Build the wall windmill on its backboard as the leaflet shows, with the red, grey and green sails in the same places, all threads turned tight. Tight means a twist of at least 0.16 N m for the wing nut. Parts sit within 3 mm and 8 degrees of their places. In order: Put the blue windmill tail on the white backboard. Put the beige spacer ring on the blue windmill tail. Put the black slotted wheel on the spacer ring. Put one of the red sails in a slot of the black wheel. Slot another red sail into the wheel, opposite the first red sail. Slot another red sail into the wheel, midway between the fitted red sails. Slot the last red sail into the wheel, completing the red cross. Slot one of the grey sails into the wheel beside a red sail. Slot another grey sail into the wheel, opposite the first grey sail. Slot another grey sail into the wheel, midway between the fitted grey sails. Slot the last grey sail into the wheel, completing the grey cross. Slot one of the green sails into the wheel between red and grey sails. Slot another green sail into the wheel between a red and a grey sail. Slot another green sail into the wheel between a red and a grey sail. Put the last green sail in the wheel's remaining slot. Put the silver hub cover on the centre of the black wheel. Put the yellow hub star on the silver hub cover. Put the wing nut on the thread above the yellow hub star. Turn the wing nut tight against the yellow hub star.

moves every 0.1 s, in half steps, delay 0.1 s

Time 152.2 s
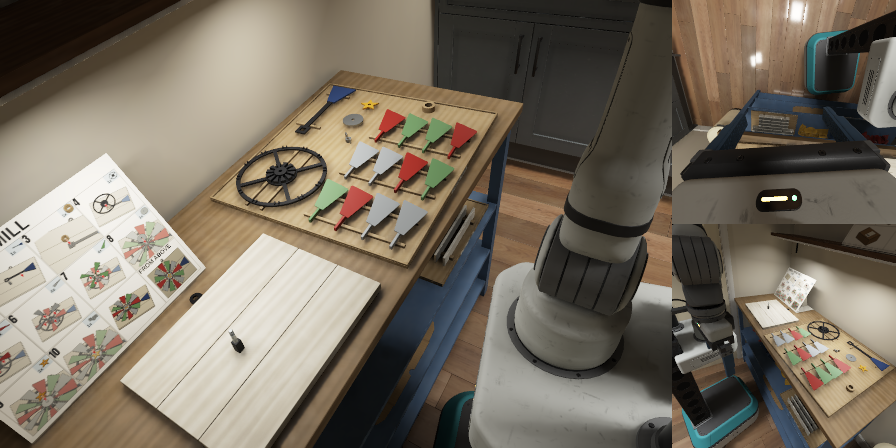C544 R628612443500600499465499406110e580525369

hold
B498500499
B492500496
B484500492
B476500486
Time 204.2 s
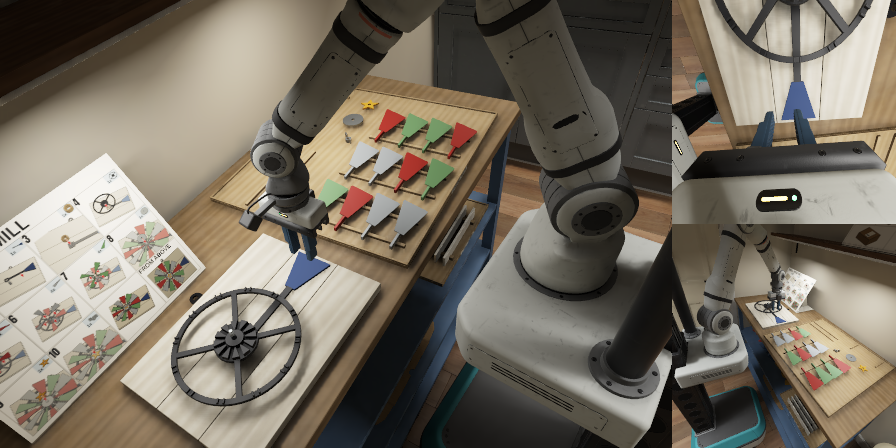C544 R472656400500600500416500554026e538532390

R577500584500498500500
R577500584
R577498584
R577498584503498499500
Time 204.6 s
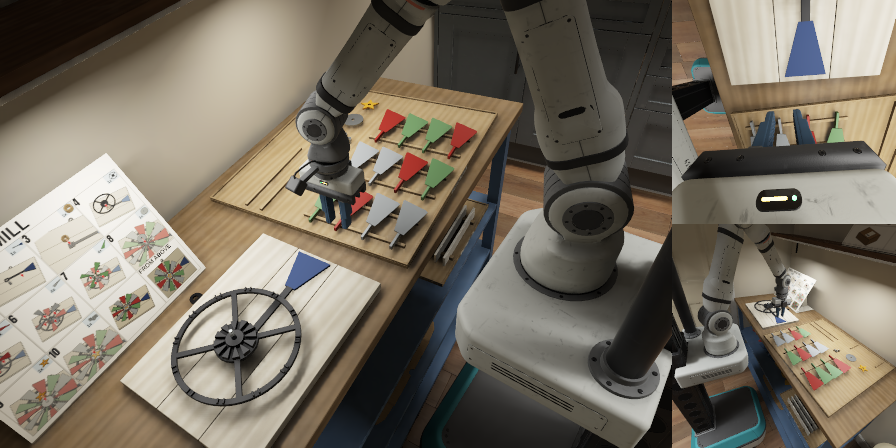C544 R491656420499600499415500553026e548529396

R576500586
R574500585
R576500586
R576500586
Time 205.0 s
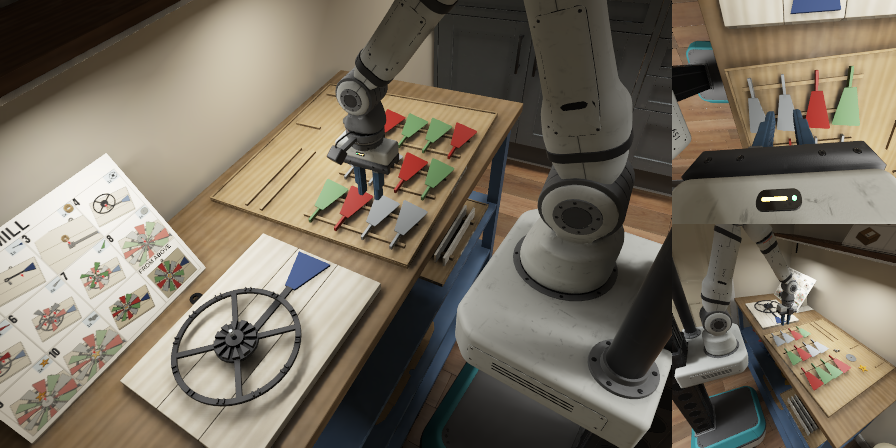C544 R505656435499600500415500552026e556527401

R578500585
R576500586503498499500
R576500586
R576500586
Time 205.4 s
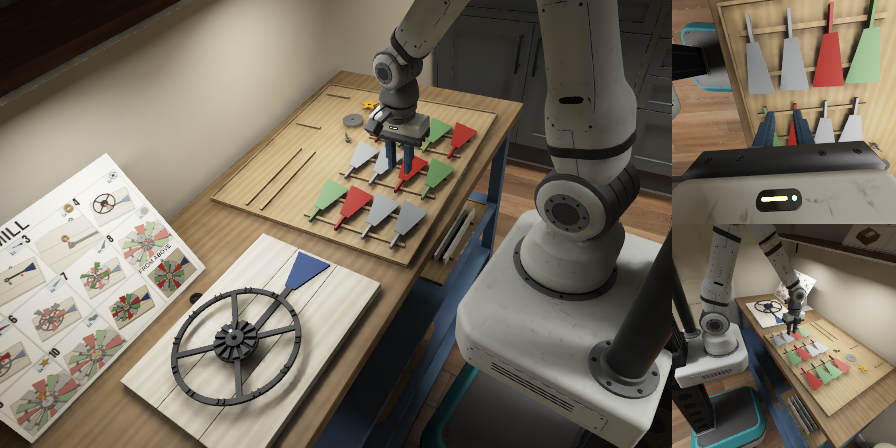C544 R523656455499600500414499551026e561527407

R577500587501498498500
R577502587
R576504586
R577514584
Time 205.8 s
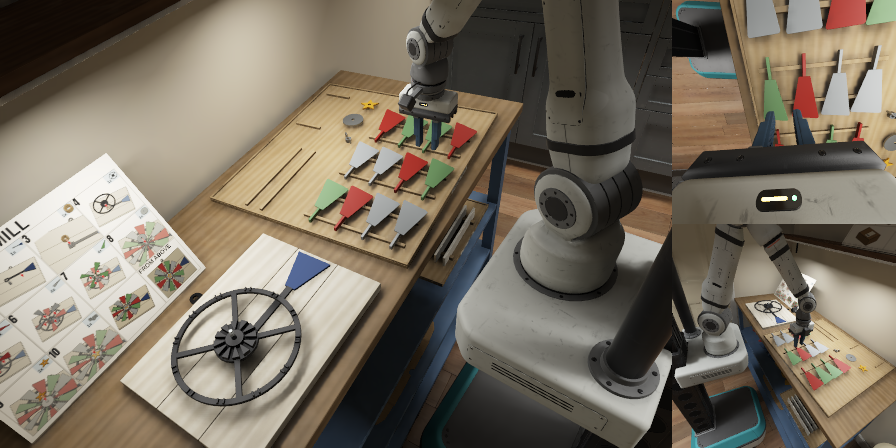C544 R537656471499600499414500551026e565529415

R573526583
R561546570
R547560554
R527558531
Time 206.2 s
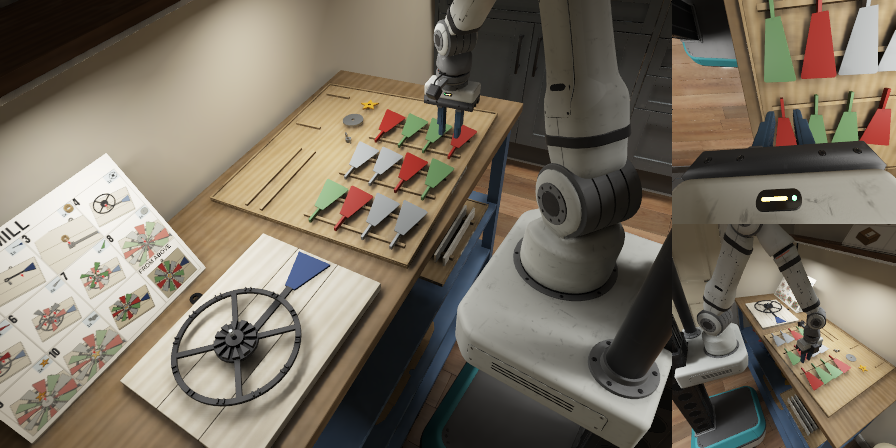C544 R551667486499600499414500551026e567534429

R511546514
R500526504
hold
hold
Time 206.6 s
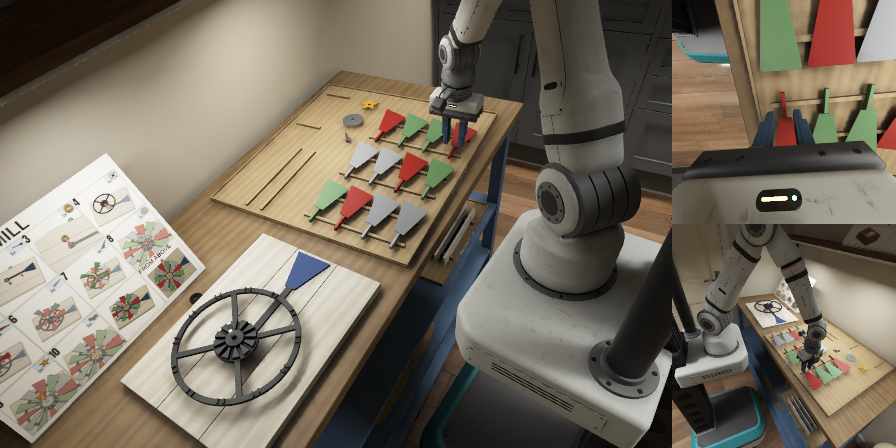C544 R552671487500600500414500551026e566538435

hold
R500500500
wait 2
R499510497500498500500
R499520497
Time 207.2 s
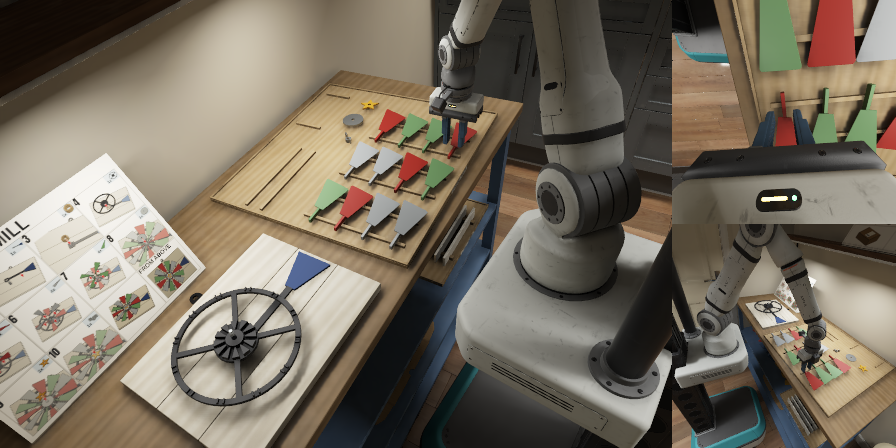C544 R552672487500600500413500550026e566538435

R498524499501498498500
R500520500
hold
R500504500
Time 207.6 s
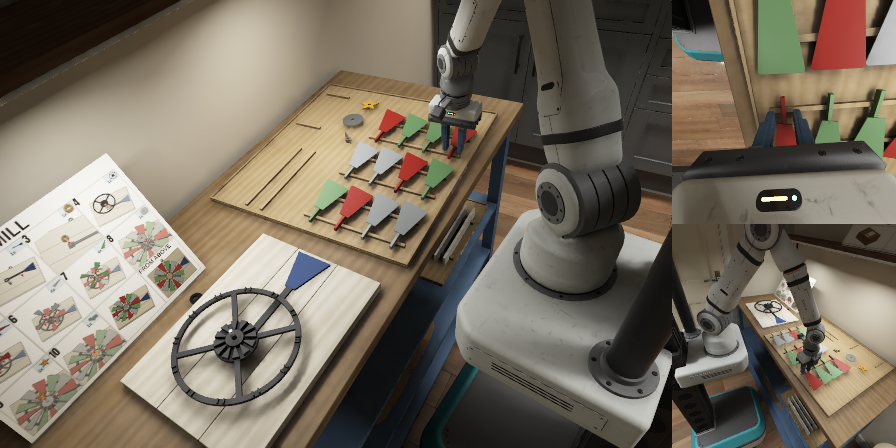C544 R552676487501600500413500549026e565540438

R500500500
R500500500500500500474
hold
hold
hold
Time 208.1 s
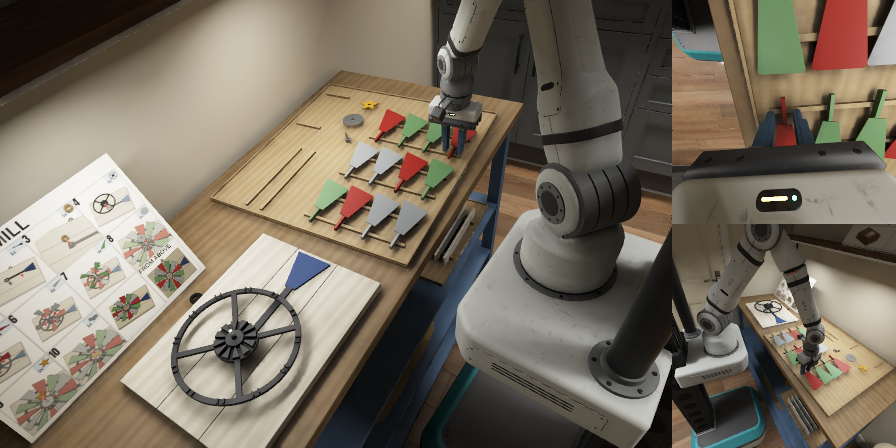C544 R552676487500600500413500549020e565540438

hold
hold
hold
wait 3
R500478500
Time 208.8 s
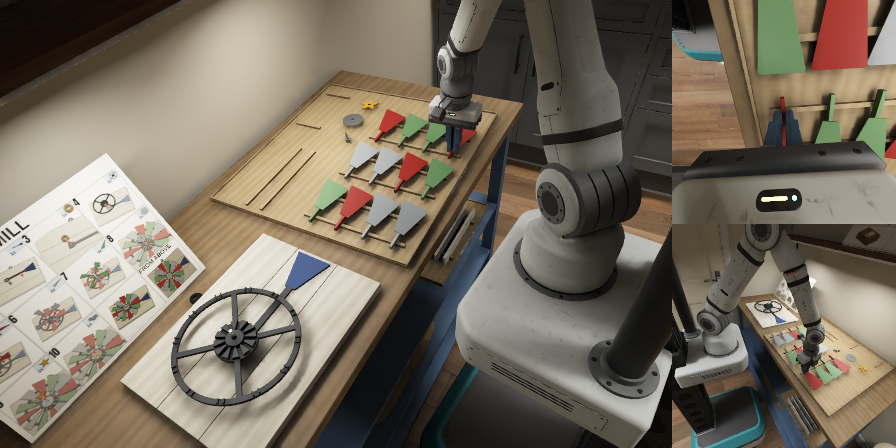C544 R552676487500600500413500549005e565540438

R498456499499496502500
R494438490499484502500
R485432481500470500500
R471440468501462498500
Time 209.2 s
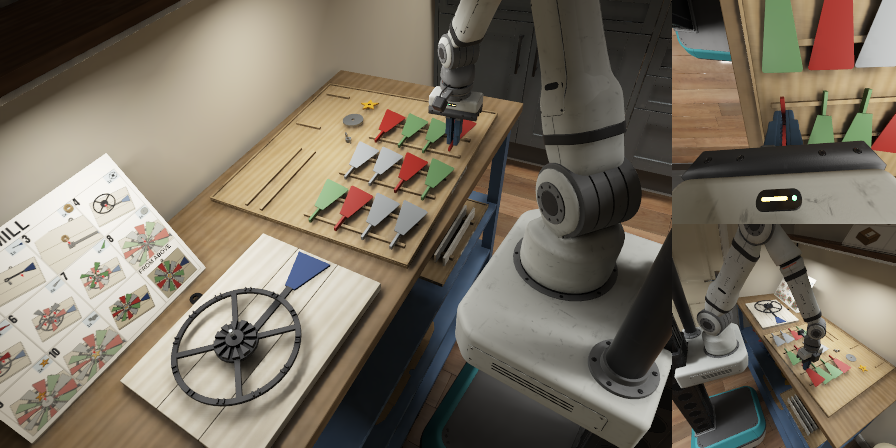C544 R550665485500600500408500539005e567534428

R459452456500460500500
R452466448500462500500
R448478443500462500500
R447488440497462501500
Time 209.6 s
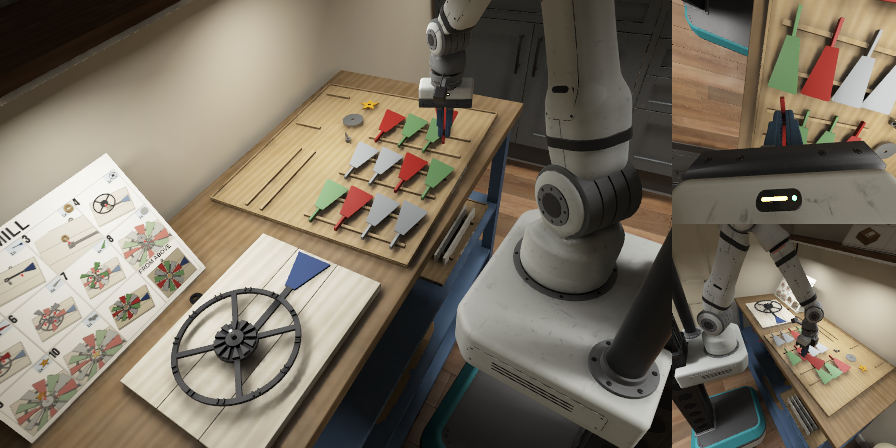C544 R541657474500600501401500511005e566529417

R447492440497462501500
R447498440499462502500
R445500440500462500500
R445500440500462500500
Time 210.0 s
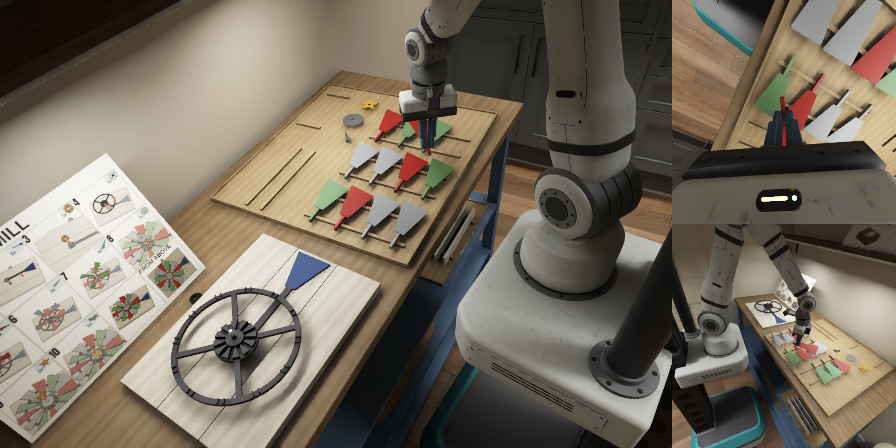C544 R529656461500600500402500482005e563528410

R444498441499462502500
R445500440499462502500
R447500440499462502500
R447500440499462502500
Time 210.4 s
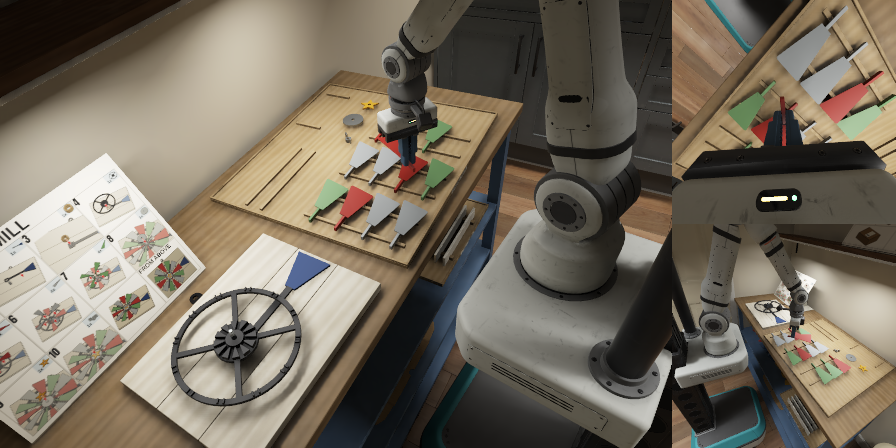C544 R517656449500600501411500455005e560527405

R445500440500462500500
R445500440498462499500
R445500440497462501500
R447500440499462502500
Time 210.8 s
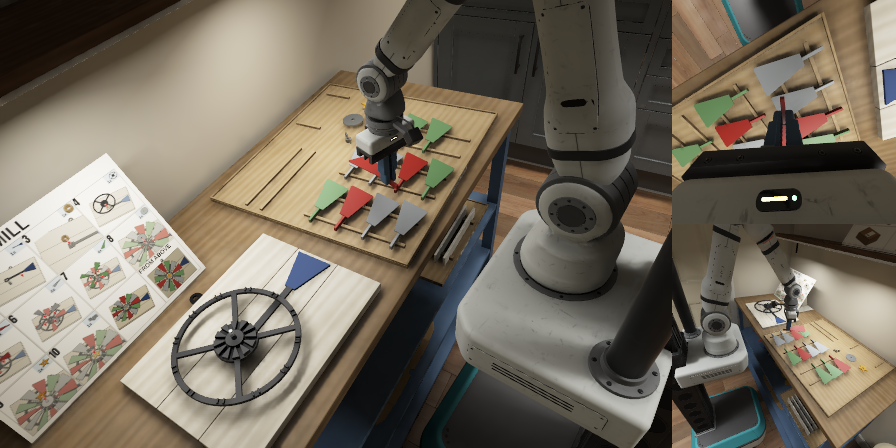C544 R507656437500600500425501434005e556527401

R447500440499462502500
R445500440500462500500
R445500440500462500500
R445498440499462502500
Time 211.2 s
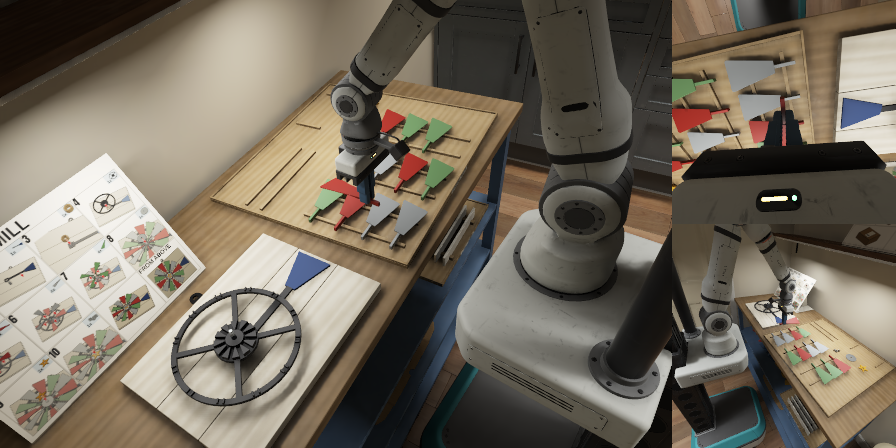C544 R494656423500600501449501414005e551528397

R447498440497462501500
R447500440497462501500
R447500440500462500500
R448500439500462500500
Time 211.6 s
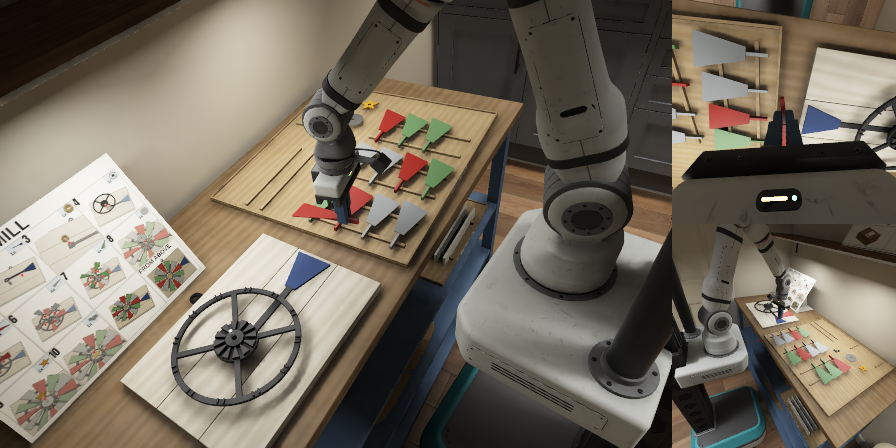C544 R484656412500600500472500404005e544530394

R448500439499462502500
R447500440499462502500
R447498440500462500500
R445500440498462499500
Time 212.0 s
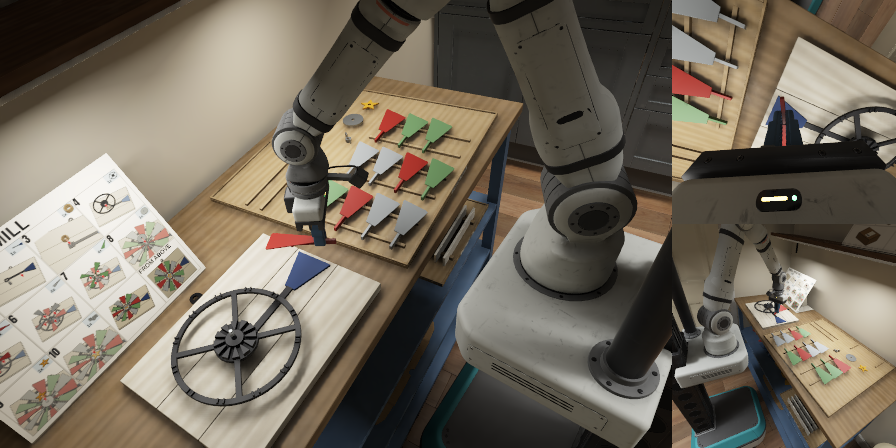C544 R471656397500600500504500400005e537533389

R445500440497462501500
R447500440499462502500
R447498440499462502500
R447500440500462500500
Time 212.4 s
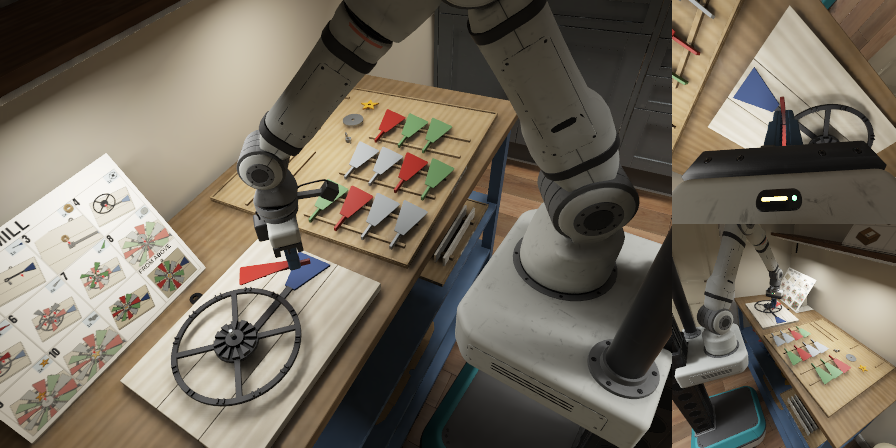C544 R461656386500600500529500404005e530536385

R447500440500462500500
R447500440499462502500
R447498440499462502500
R449500441500462500500
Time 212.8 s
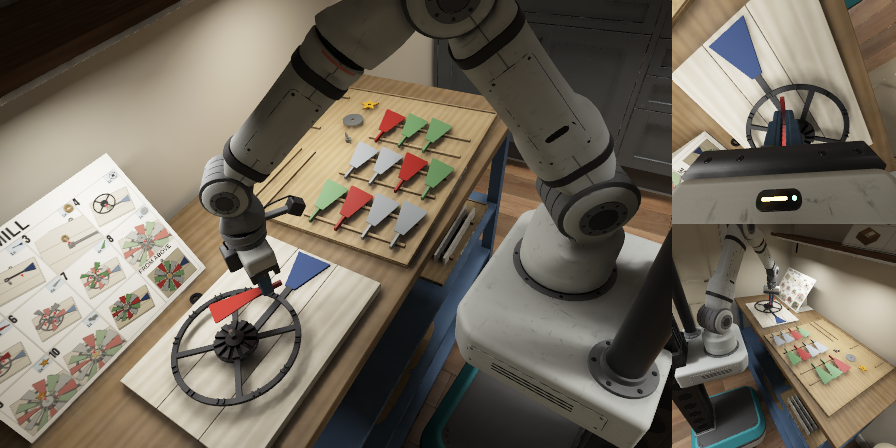C544 R450656373500600500555500416005e522542379

R448502439500462500500
R448504439499462502500
R449508441499462502500
R450522447499472502500
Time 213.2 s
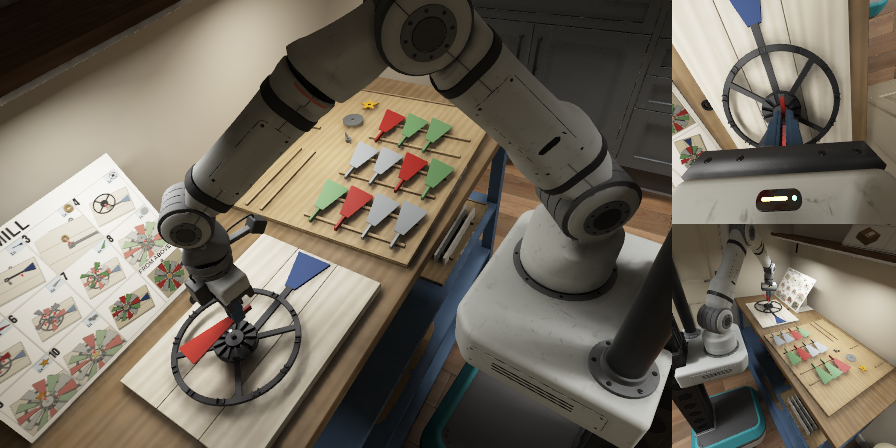C544 R438657360500600500576500435005e514549373

R457538452500482500500
R473542469
R490538488499496502500
R500522500
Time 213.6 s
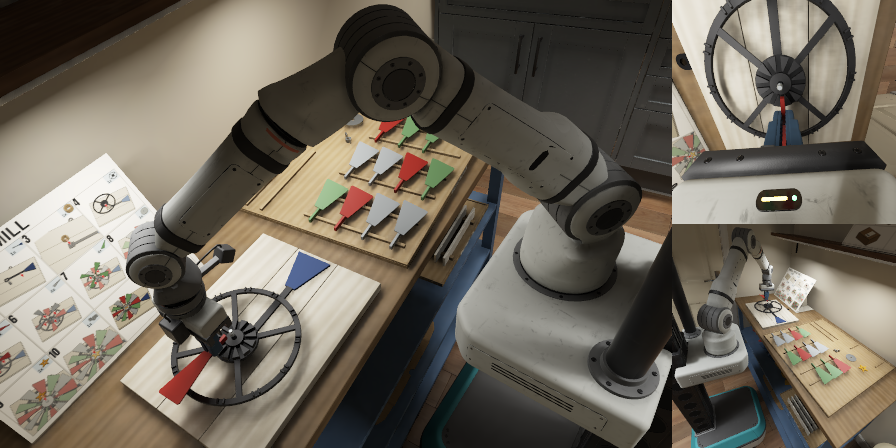C544 R430664352501600500583500445005e507556369

hold
hold
hold
hold
hold
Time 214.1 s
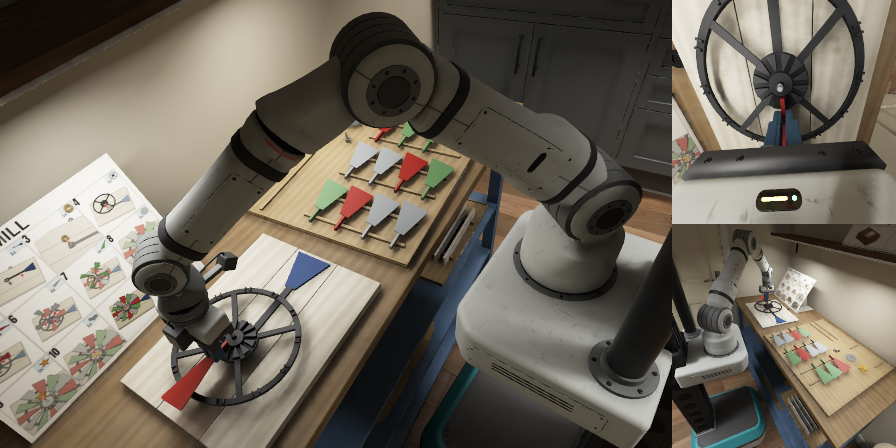C544 R431666352500600500584500445005e507557369

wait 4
R498502499
R498504499
R498506499
R502506501
R503506504
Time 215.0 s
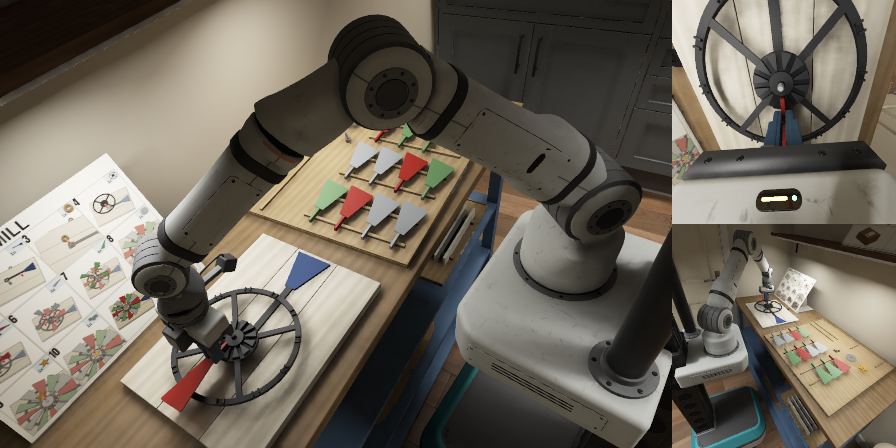C544 R430667352500600500584500445005e506557369

R503506504
R501506503
hold
hold
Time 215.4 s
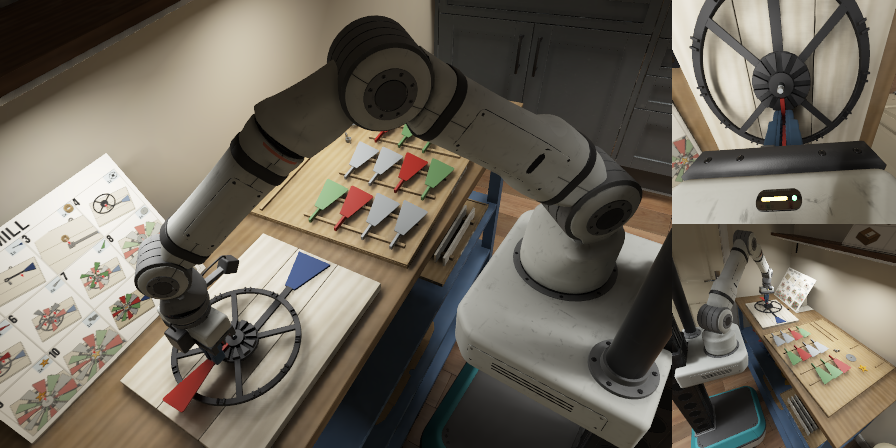C544 R430668352500600500584500445005e506558369

hold
R501500503501502498510
R501500503501502498507
R504500502500500500500
hold
R500500500
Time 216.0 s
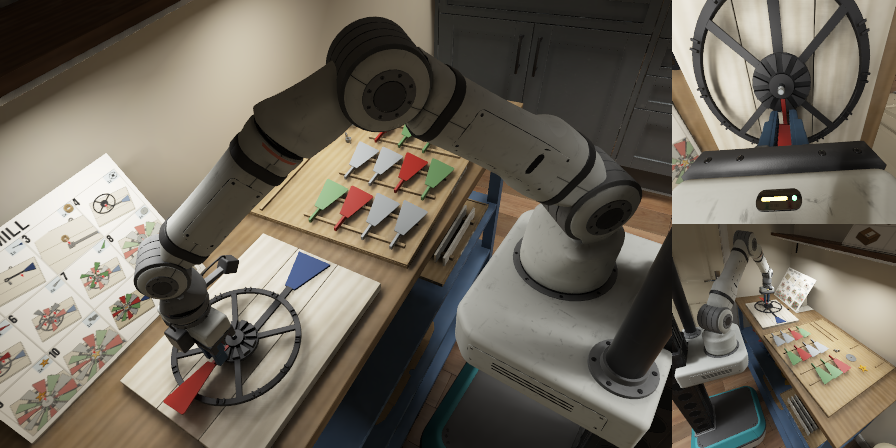C544 R431668353500600500583500445012e506557369

hold
hold
hold
hold
hold
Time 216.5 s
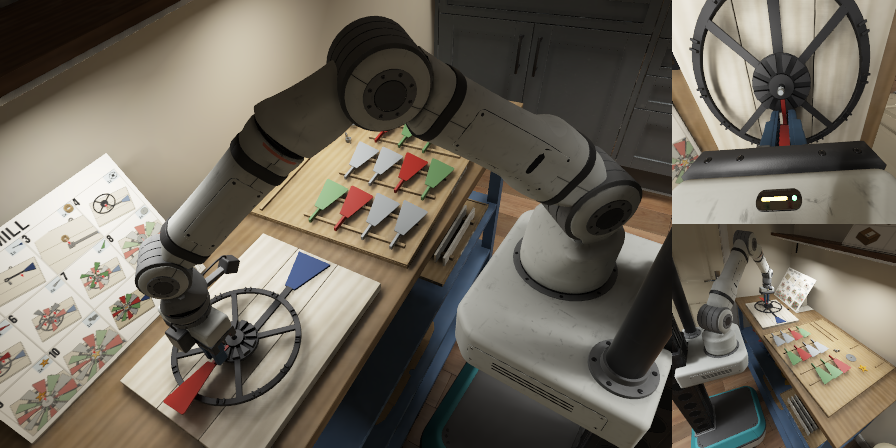C544 R431669353500600500583500445012e506558369

R500478500
R504458504500500500514
R518448527
R534450553500498500500
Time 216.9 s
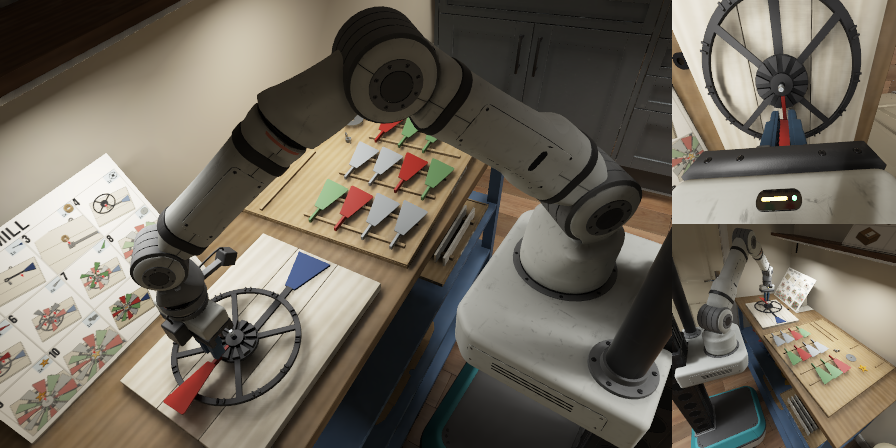C544 R432662355500600500583500445016e509553370

R547462577
R554478589
R559492594501498498500
R559498594
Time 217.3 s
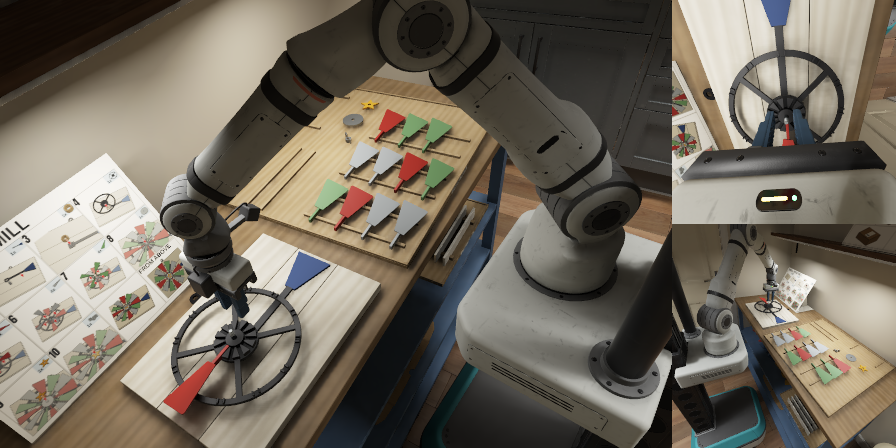C544 R443656373500600499584500446026e519544379

R559498594500498500500
R561498594500498500500
R560500596
R558500595503498499500
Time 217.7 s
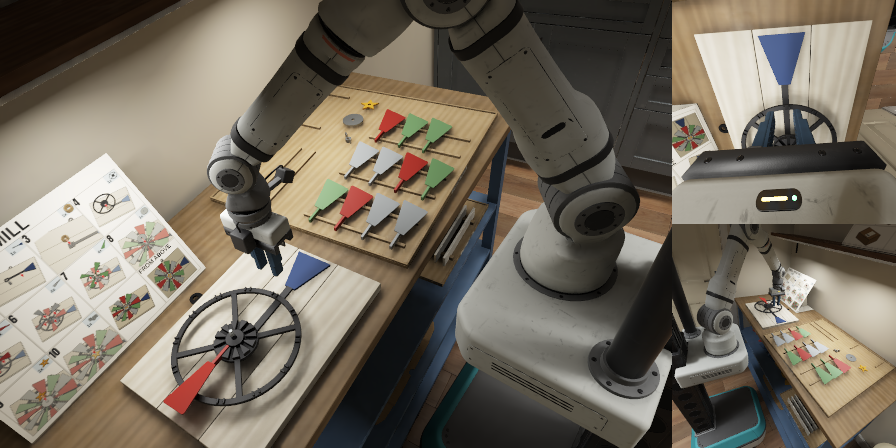C544 R456656393500600499585500447026e527538388

R559500594
R559500594500498500500
R560502596500498500500
R560504596503498499500
